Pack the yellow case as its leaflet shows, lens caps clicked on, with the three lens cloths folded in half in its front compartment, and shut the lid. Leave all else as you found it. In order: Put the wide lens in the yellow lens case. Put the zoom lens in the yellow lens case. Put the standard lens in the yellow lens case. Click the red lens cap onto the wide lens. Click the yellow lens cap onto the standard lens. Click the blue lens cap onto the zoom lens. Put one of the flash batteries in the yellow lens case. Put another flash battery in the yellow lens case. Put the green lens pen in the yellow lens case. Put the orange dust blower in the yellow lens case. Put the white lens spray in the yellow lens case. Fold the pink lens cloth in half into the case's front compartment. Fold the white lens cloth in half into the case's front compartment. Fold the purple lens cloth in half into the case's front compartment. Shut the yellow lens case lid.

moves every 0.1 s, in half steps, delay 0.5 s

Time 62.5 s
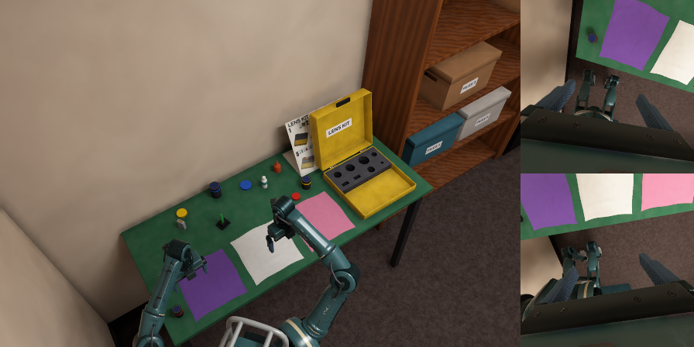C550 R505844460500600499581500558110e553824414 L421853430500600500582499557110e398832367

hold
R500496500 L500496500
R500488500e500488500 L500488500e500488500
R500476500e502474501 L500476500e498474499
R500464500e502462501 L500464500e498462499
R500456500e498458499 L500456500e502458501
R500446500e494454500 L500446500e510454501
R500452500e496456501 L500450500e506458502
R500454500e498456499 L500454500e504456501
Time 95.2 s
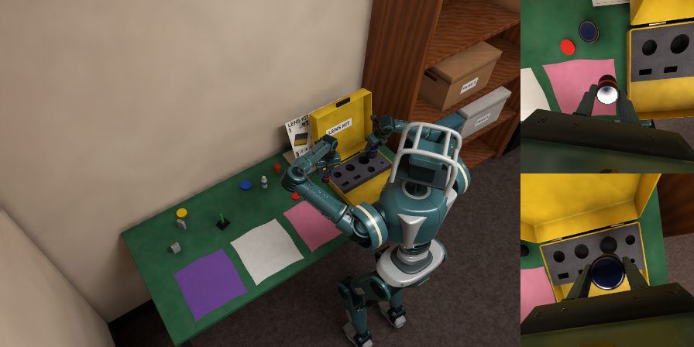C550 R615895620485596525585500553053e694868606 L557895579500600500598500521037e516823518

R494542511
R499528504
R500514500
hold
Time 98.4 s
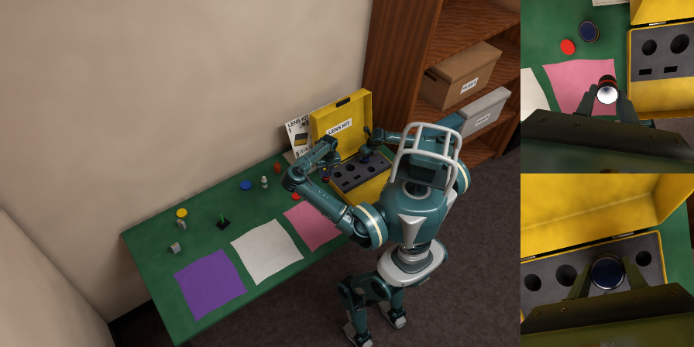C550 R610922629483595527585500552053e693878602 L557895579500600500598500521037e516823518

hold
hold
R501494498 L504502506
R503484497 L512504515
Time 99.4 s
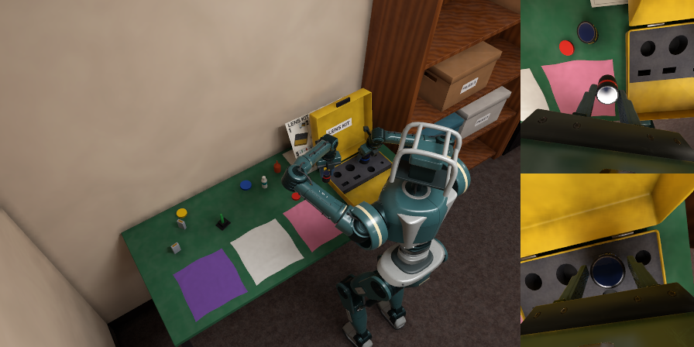C550 R610921629484595527585500552070e692878602 L558895581500600500598500521037e517823520

R547446509 L535550554502500501500e555532544
R549446512 L525554544
R547448511 L516550528
R539456509 L508544513502500501500
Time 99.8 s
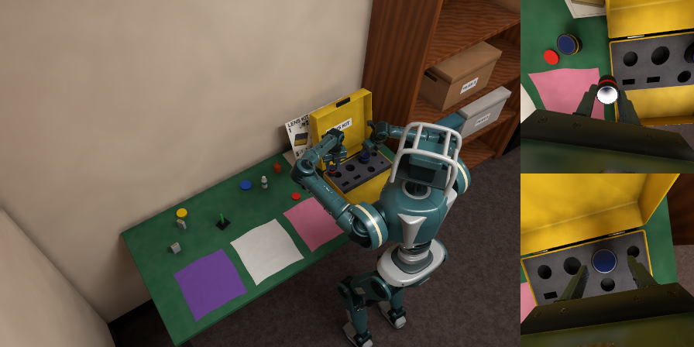C550 R614909627484595527585500552070e695873603 L567899593500600499598500521037e527827531

R525470506 L503530505
R516484503 L501516503
R508494503 L500506500
hold
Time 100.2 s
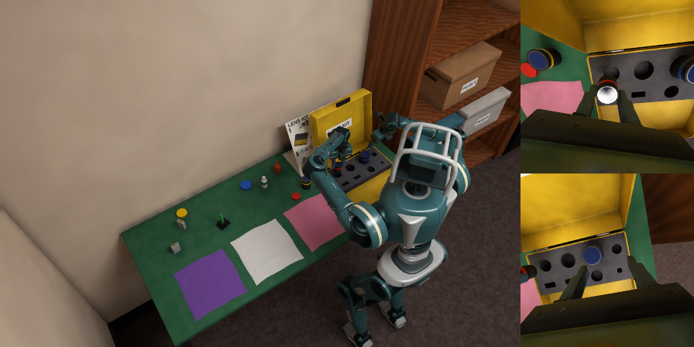C550 R624897630484595527585500552070e703866603 L575909605500600500598501521037e539835541

L498500499
hold
hold
L500500500
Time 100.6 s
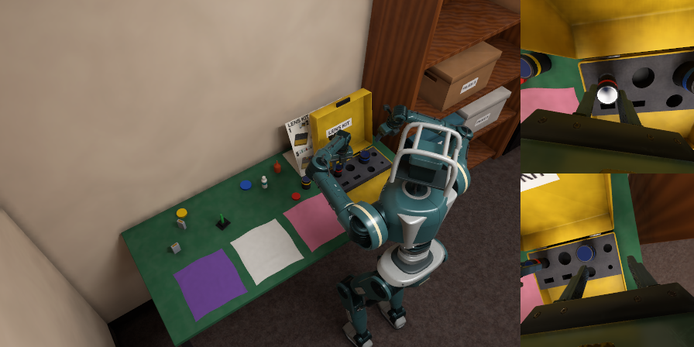C550 R630890631484595527585499552070e708863602 L577916607499600500598501521037e541840543

L498504499
L499510497
L499516497
L498524499
L500528500
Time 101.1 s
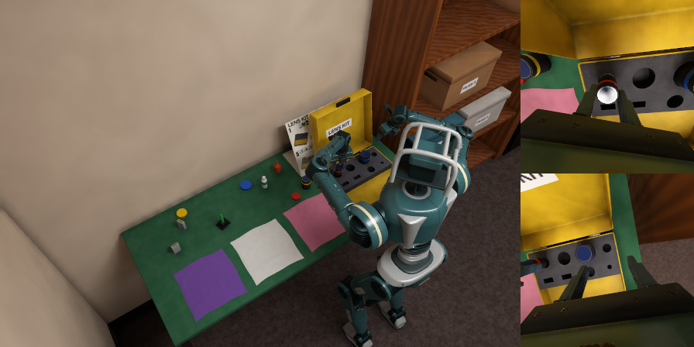C550 R630889631484595527585499552070e708863602 L576916606499600500598501521037e541840543

L500528500
L500524500
L500516500
L500508500
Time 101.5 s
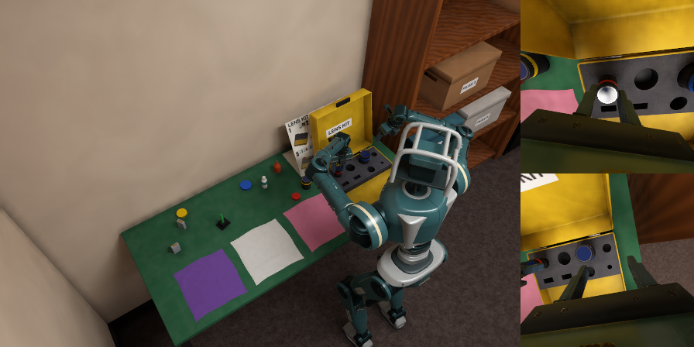C550 R630889631484595527585499552070e708863602 L576919606499600500598501521037e541841543

hold
hold
hold
hold
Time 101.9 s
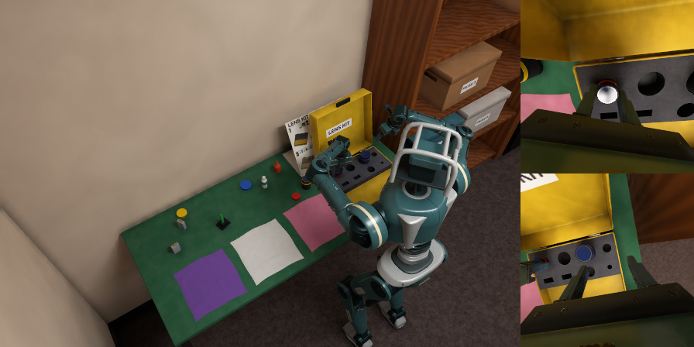C550 R630889631484595527585499552070e708863602 L576925606499600500598501521037e542845543

hold
hold
L500502500500500500510
L500502500500500500507
hold
hold
L500500500500500500510
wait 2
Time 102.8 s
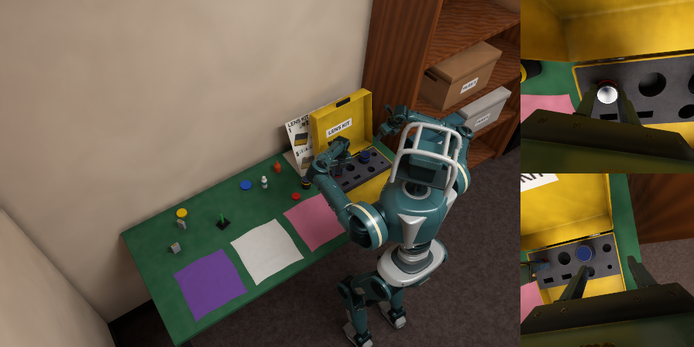C550 R630889631484595527585499552070e708863602 L576925606499600500598501521039e542845543

hold
hold
hold
L500492500
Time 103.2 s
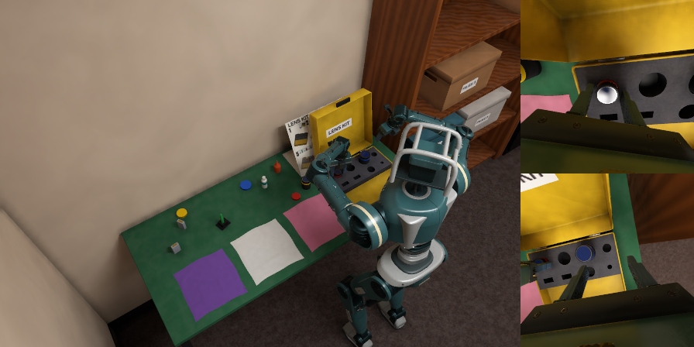C550 R630889631484595527585499552070e708863602 L576926606499600500598501521052e542846543

L500480500
L496458499e495466496
L492440499500500500504
L473440497504498501500
L450454492506494502509
R498500499 L429472487508492503500
L414484486508492501506
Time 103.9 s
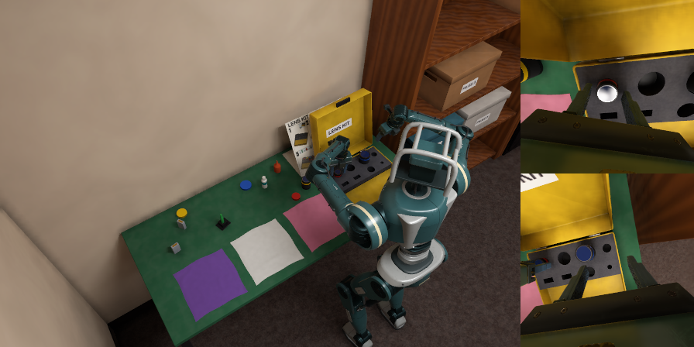C550 R630889631484595527585499552070e708863602 L576924606499600500598501521054e541844543

L410492485508492501500e446486454
L413496484508492503500
L424508481506494502500
L433520480504496501500
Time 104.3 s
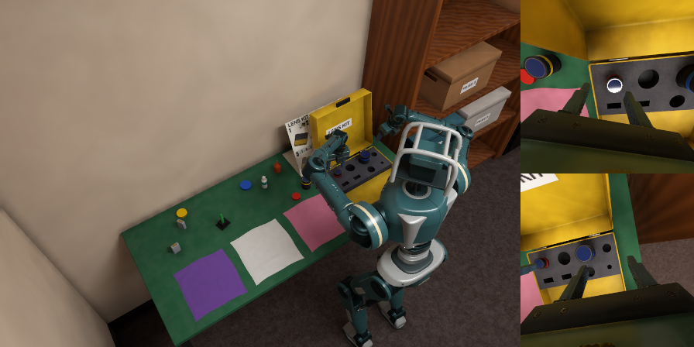C550 R630889631484595526585499552070e708862602 L572913606499600502598501522062e536836540

R500500500 L444528479
L456528479
L473520487
L485510493
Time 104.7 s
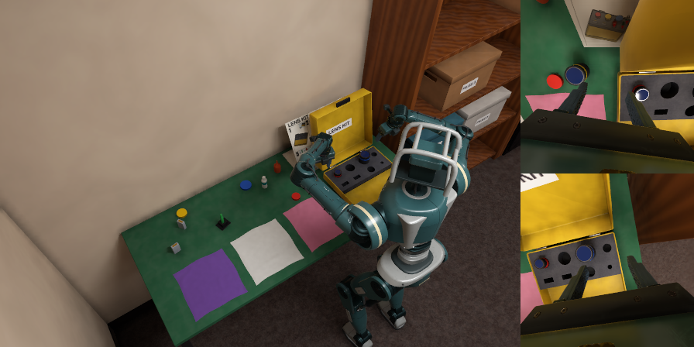C550 R630889631484595526585499552070e708863602 L551909602497600509596500529069e524833530

hold
L498502499
hold
hold
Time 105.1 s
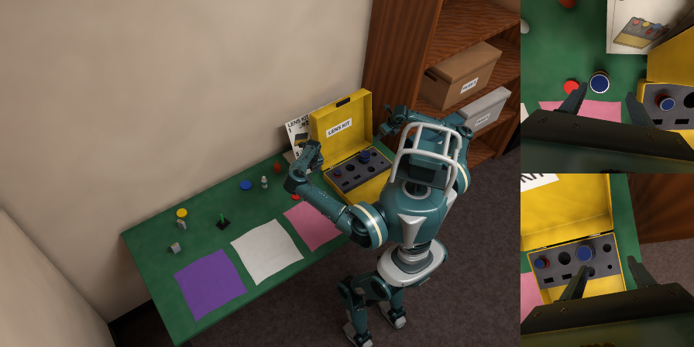C550 R630889631484595527585499552070e708863602 L539915598496599511595500530069e517836524

L500504500
L500510500500500500497
L499524502e503506503
L497536503500500500496e506512508
L497542503
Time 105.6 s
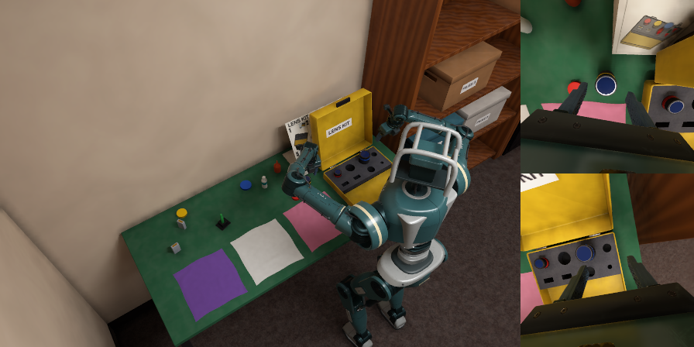C550 R630889631484595527585499552070e708863602 L536916597496599511595500530069e516837523

L495540503
L495530503
L497514501
L500506500
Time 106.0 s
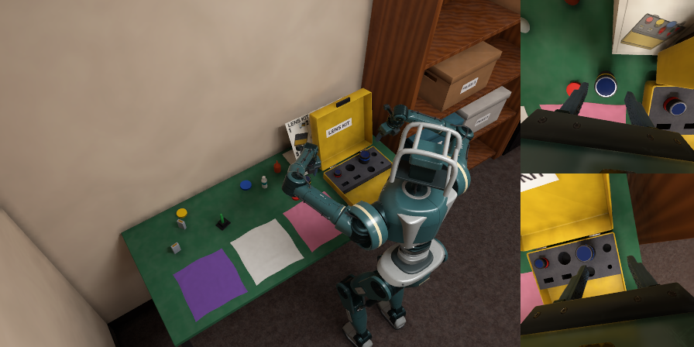C550 R630889631484595527585499552070e708863602 L536919597496599511595500530066e517838524

hold
hold
hold
L502500501503500499460
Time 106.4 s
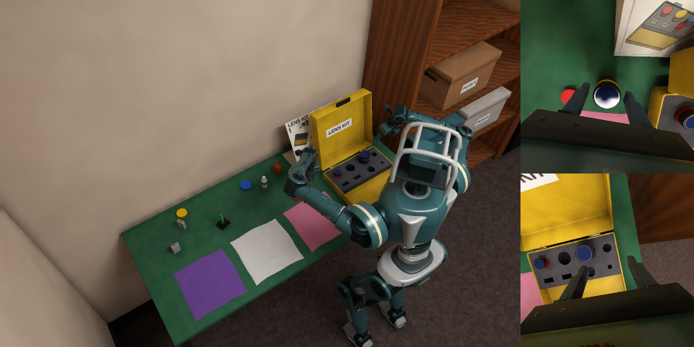C550 R630889631484595527585499552070e708862602 L536927598496599511595500530062e518843525

L500500500503500499460
L500500500500500500460
L500500500500500500460
L500500500500500500460
L500500500500500500490
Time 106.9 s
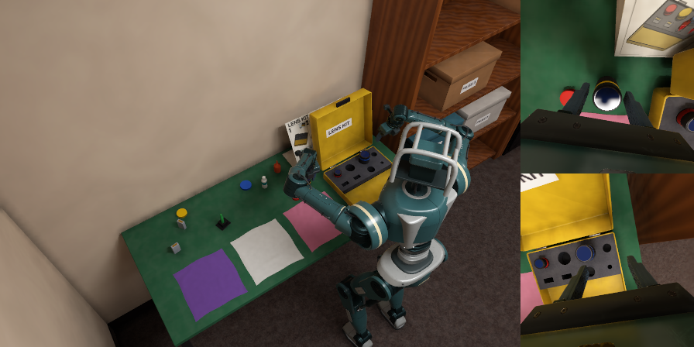C550 R630889631484595527585499552070e708862602 L536928598496599511595500530062e518843525

L500500500500500500490
L500500500500500500490
hold
hold
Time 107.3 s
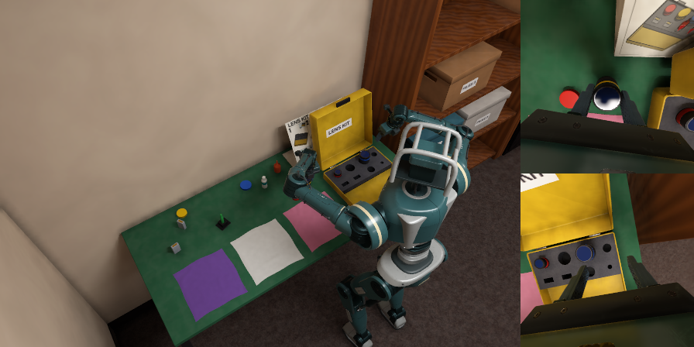C550 R630889631484595527585499552070e708862602 L536927598497599512595500530046e518843525

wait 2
L500492500
L503480499
L505458497
L511440491
L526430485e496454488
L540432480e501452492
L551438479e503458492
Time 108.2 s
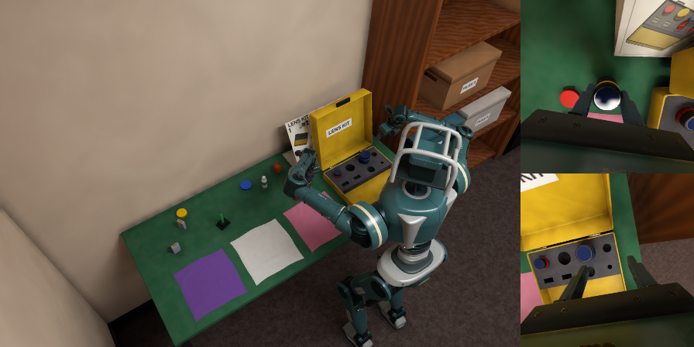C550 R630889631484595526585499552070e708862602 L536927598497599512595500530045e517843525

R500500500499500502500 L559448482498502499500e510464501
L568462497498508499500
L576476513499512502500
L580488525499516502500
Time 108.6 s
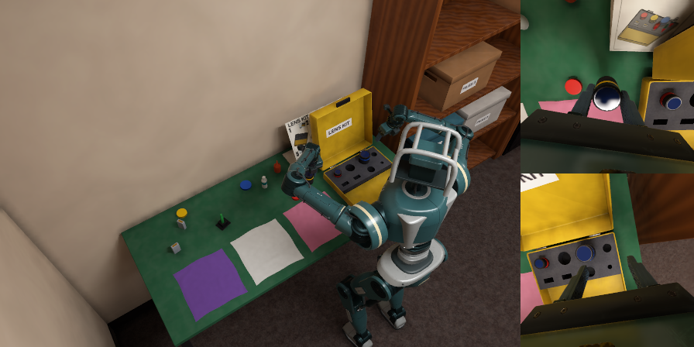C550 R630889631484595526585499552070e708862602 L539916596497599512595500530045e516836522

L580494531500518500500
L581496535500516500500e553502549
L580498539500514500500e559502549
L576504544500510500500e564510549
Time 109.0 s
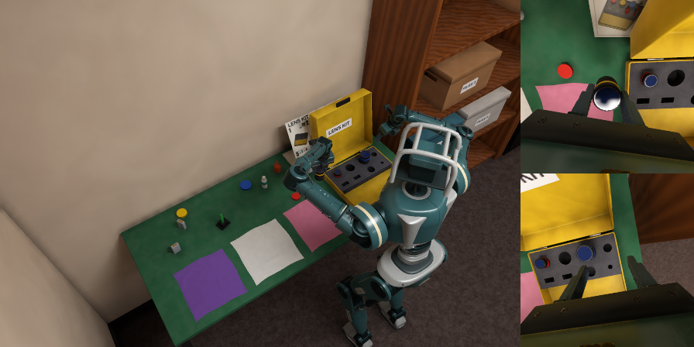C550 R630889631484595526585500552070e708863602 L551904593497599511596500528045e518828523

L572510549500506500500e568522548
L564514555e571528545
L560518554e573528539
L549524544
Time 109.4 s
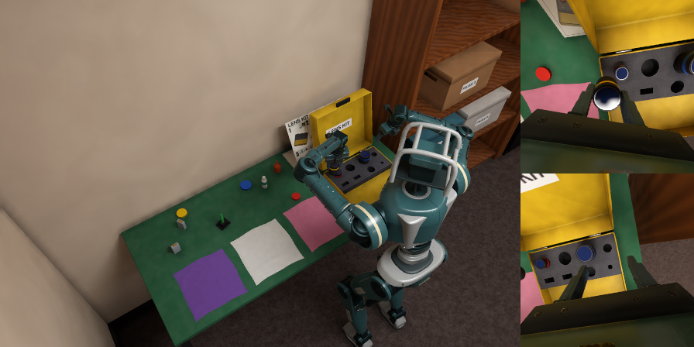C550 R630889631484595526585500552070e708863601 L571902600497599511599501515045e529828533

L535530533
L519536519
L506536508
L501528503
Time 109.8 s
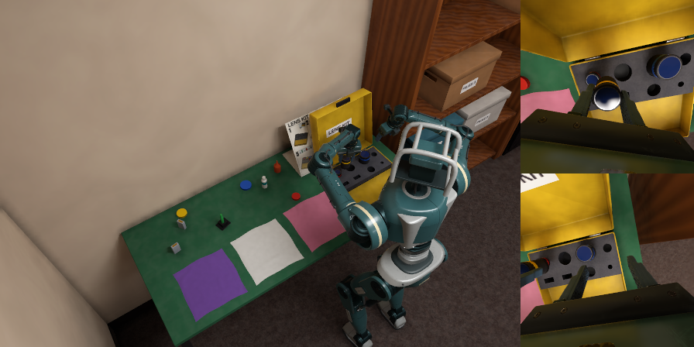C550 R630889631484595526585500552070e708863601 L585905609498599510599501511045e544832543

L500516500
hold
hold
hold
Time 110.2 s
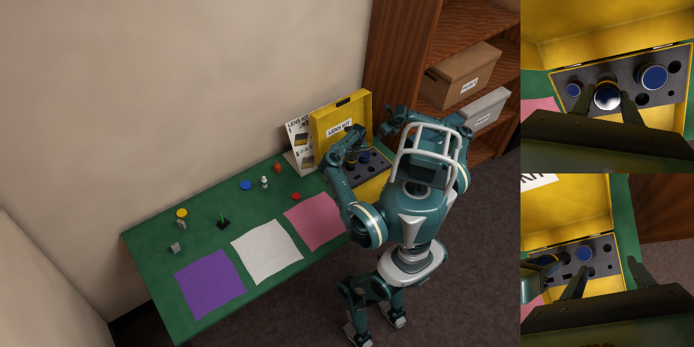C550 R630889631484595526585500552070e708863601 L593912617498599511599501511045e555839548

L500500500
L500504500
L499510502
L499516502
L500522500
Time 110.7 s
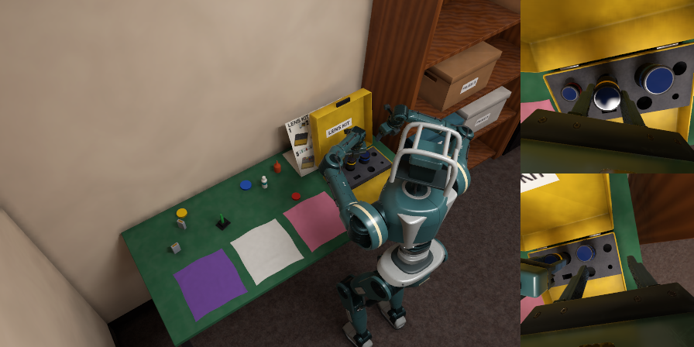C550 R630889631484595526585500552070e708863601 L593915617498599511599501511045e556842549

L500526500
L500528500
L500524500
L500516500e506504502
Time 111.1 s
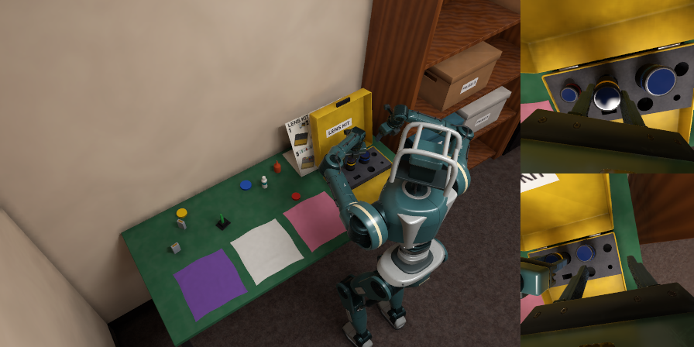C550 R630889631484595526585500552070e708863601 L593917617498599511599501511045e556843549

L500508500
L500502500
hold
hold
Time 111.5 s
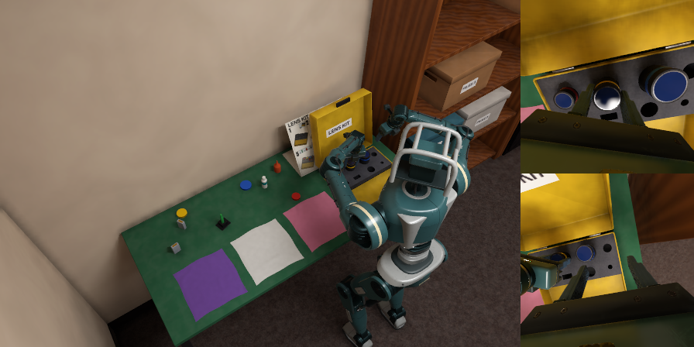C550 R630889631484595526585500552070e708863601 L593923617498599511599501511045e557846549

hold
hold
hold
hold
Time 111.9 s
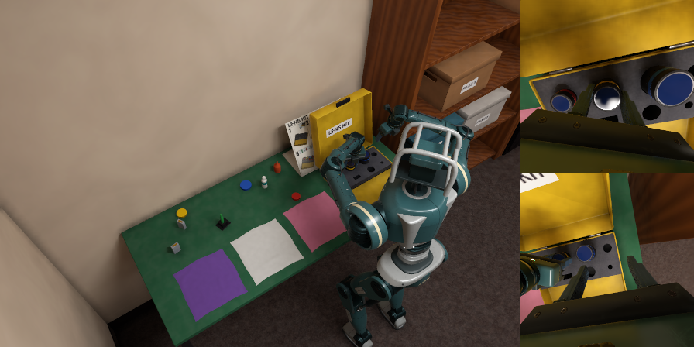C550 R630889631484595526585500552070e708862601 L593925617498599511599501511045e557847549

hold
L500500500500500500510
L500500500500500500504
L500500500500500500512
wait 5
